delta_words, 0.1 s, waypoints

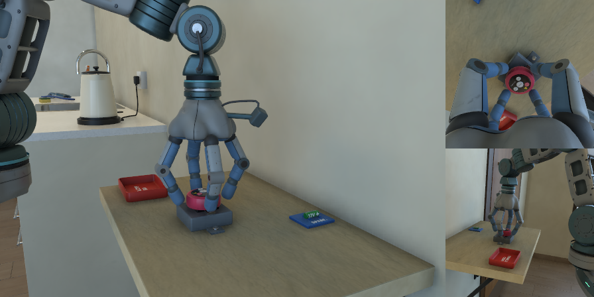R -33 200 590, 0 100 0, -94 0 -33, 65, tips 0 -42 157, 42 0 158, 0 42 158, -42 0 158. Base. Camera 250, 0 21 98, 100 0 0

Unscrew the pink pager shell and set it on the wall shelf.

R right 1 ccw 1 close 11t500506500i493500500m500493500r507500500 B500500500
